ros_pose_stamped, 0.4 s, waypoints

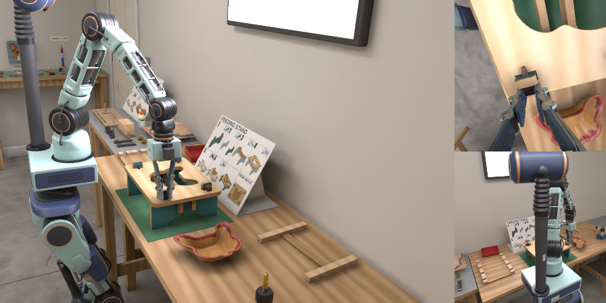R 272 -358 144, -1 -8 -100, 100 4 -1, 17. Base. Camera -117 -1569 768, 42 84 -35, 90 -44 4
pose: {position: {x: 0.2724, y: -0.3583, z: 0.1436}, orientation: {x: 0.694, y: 0.719, z: -0.032, w: 0.023}}
gripper: {position: 0.0170}
base: {forward: 0.0000, left: 0.0000, turn_left: 0.000}

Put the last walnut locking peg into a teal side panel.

pose: {position: {x: 0.2724, y: -0.3579, z: 0.1436}, orientation: {x: 0.694, y: 0.719, z: -0.031, w: 0.019}}
gripper: {position: 0.0382}
base: {forward: 0.0000, left: -0.0001, turn_left: 0.000}
